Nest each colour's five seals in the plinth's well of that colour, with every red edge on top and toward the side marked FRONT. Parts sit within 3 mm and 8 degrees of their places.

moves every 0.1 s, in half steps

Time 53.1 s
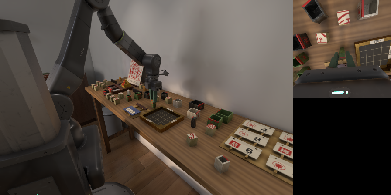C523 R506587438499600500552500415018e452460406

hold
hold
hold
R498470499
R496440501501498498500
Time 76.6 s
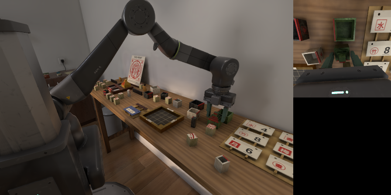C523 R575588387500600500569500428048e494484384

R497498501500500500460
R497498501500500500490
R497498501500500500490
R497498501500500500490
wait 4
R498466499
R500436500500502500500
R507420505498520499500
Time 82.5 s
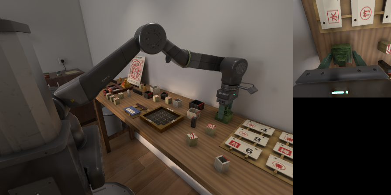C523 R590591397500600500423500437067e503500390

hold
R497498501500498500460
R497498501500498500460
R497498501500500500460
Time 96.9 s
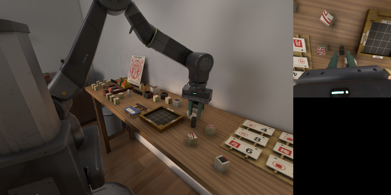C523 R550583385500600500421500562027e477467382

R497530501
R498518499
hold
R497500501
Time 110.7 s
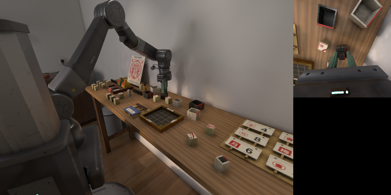C523 R526585467500600500554500584028e463476421

R496526499
hold
R496520499
hold
hold
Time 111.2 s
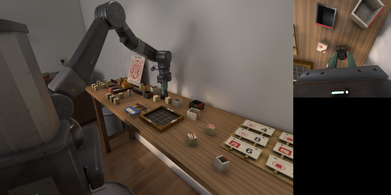C523 R526587467501600500554499584028e463476422

R496508499
R496498499499500502520
R496496499
hold
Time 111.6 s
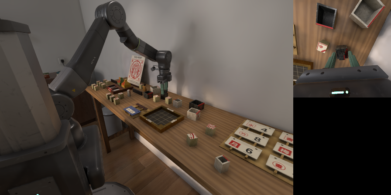C523 R526587467500600500554500584039e463476422

hold
hold
R499506497
R501510498500500500460
R501508498500500500460
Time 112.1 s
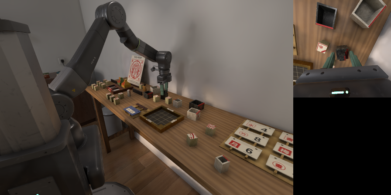C523 R526587467500600500554500584048e464477422

R498502499500500500460
hold
hold
R501498498500500500462
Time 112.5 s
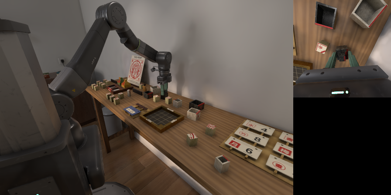C523 R526588467500600500554500584038e464477422

hold
R498498499
hold
hold
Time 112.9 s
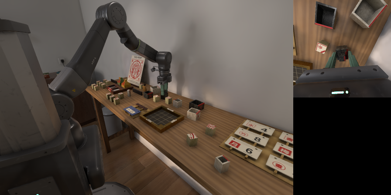C523 R526588467500600500554500584038e464477422

hold
R499468497
R498436499500504500500
R490420503501522498500
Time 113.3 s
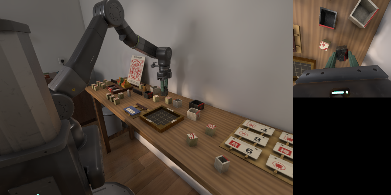C523 R525579467500600500557500582038e462474420

R480428508500542500500
R475452510500556500500
R473480511500562500500
R471496511500566500500
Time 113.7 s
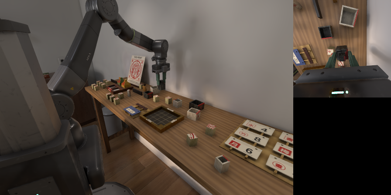C523 R520571470500600500586500551038e457469418

R470498513500566500500
R470498513500566500500
R471498511500566500500
R471498511500566500500
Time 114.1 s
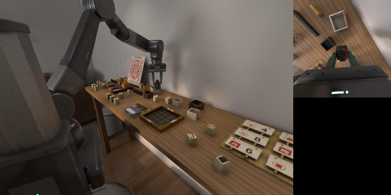C523 R514571473500600500600500503038e453468419

R471496511500566500500
R470498513500568500500
R470498513500568500500
R471498511500566500500
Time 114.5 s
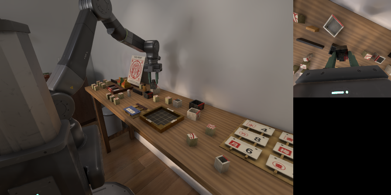C523 R508571476500600500588500453038e450467420

R471496511502564501500
R476498508502556501500
R481498506500544500500
R488496504500530500500
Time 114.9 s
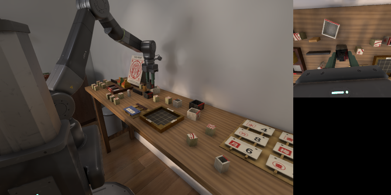C523 R503572478500600500567500425038e447466420

R490496503500518500500
R496498501500508500500
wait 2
R499496497
hold
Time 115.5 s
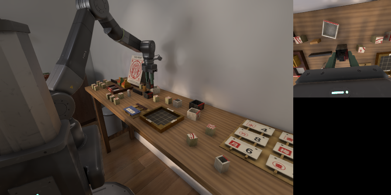C523 R502572478500600500560500420038e447466420

hold
hold
R485512488500502500500
R474526478500504500500
R479526482
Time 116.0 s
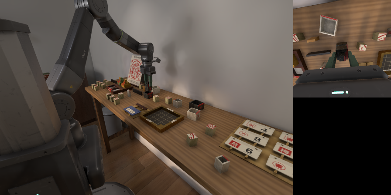C523 R499575476500600500559500419038e446465420

R490520492
R497522497
R499524497
R498530499
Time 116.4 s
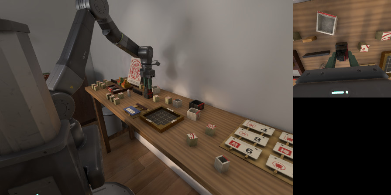C523 R499580475500600500559500419038e446466421

R498538499
R499542497
R499538497
R499530497
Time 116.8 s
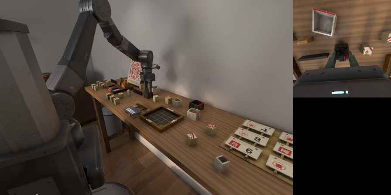C523 R499586475500600500559500419038e448469424

R498526499
R498520499
hold
hold
R498508499
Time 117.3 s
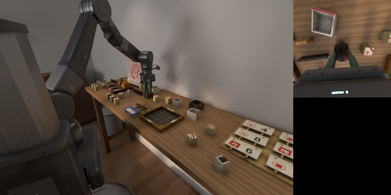C523 R499587475500600500559500419038e448470424

R498498499500500500519
R498496499
hold
hold
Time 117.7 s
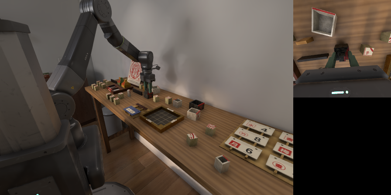C523 R499587476500600500559500419043e448469424

R499496497
hold
R499500497
R499506497
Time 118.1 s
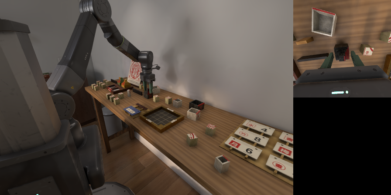C523 R499587475500600500559500419057e448469424

R497510497500500500460
R497508497500500500460
R499502497500500500460
hold
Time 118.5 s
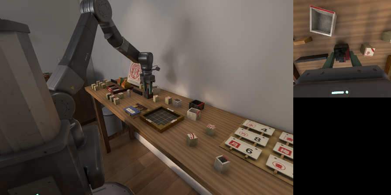C523 R498588475500600500559500419048e448470425

R499498497500500500460
R498498499500500500490
R498498499500500500490
R498498499500500500490
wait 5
R499468497
R504436495
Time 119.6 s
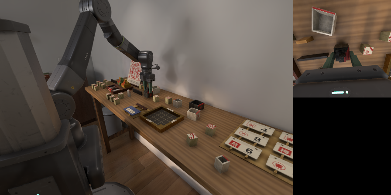C523 R498584475500600500559500419048e448469424

R528420480
R556426463
R582452449
R596480439500502500500
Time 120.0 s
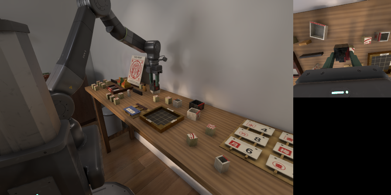C523 R512572467500600500559500419048e450465416

R601494436
R601496436
R601498436
R601498436501502498500
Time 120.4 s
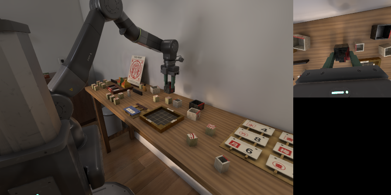C523 R532572454499600500558500419048e463469412

R603498437
R602498435
R601498436500502500500
R598496440
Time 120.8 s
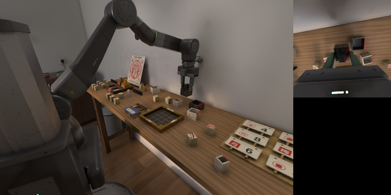C523 R558572439499600500557501418048e476476407

R583496447
R564496457
R544496473499502497500
R525498483
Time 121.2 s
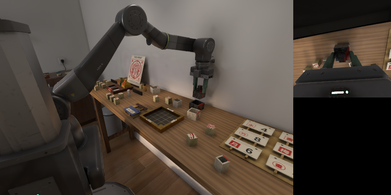C523 R570572431500600500556500417048e486484404

R511498493
hold
hold
hold
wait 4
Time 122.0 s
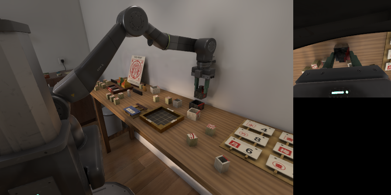C523 R572572430500600500556500417048e487485404

R481510489
R467524480
R472524484
R487520493
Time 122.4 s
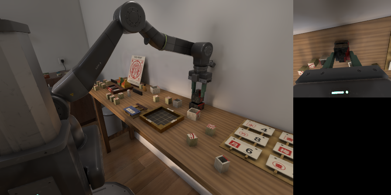C523 R567576427500600500556500417048e485482402

R494520498
R496522499
R496528499
R496540499
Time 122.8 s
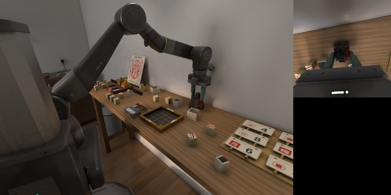C523 R567581427501600500556500417048e486483403

R496542499
R496538499
R496532501
R496530501
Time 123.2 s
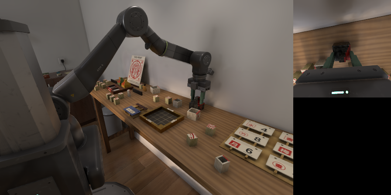C523 R567586427501600500556500417048e487485404

hold
hold
R496506499
R496498499499500502519
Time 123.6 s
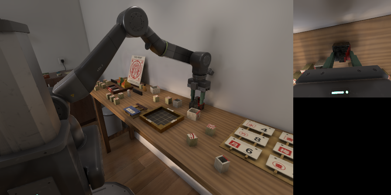C523 R567587427501600500556500417048e487485404

R496496499
hold
hold
hold
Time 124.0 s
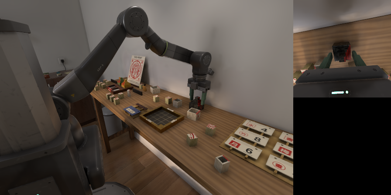C523 R567586427500600500556500417067e487485404

hold
R497502501
R499516502
R501528503
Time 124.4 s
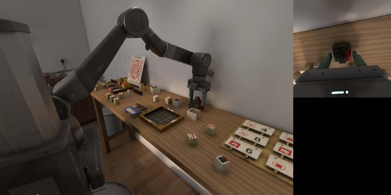C523 R567589427500600500556500417067e488486404

R500520500
R498506499
R498498499
R498498499500500500460
R498498499500500500460
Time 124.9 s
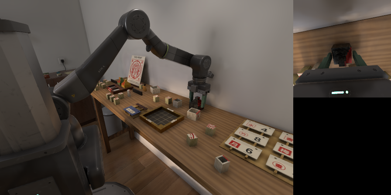C523 R567591427500600500556500417067e489487404

R498500499500500500460
hold
R498498499500500500460
R498498499500500500490
R497498501500500500490
R497498501500500500490
hold
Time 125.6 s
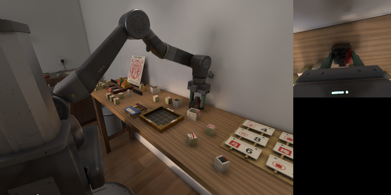C523 R567591427500600500556500417058e489487404

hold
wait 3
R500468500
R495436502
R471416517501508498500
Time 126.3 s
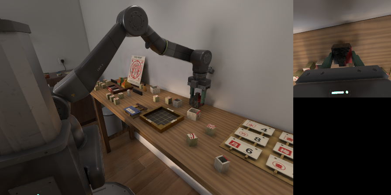C523 R567584427499600500556500417058e487485404

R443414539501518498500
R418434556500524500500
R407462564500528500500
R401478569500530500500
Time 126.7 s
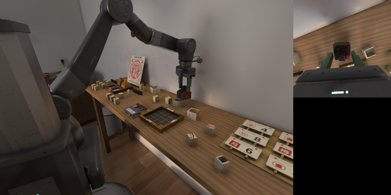C523 R549570440501600500539500408059e473473406

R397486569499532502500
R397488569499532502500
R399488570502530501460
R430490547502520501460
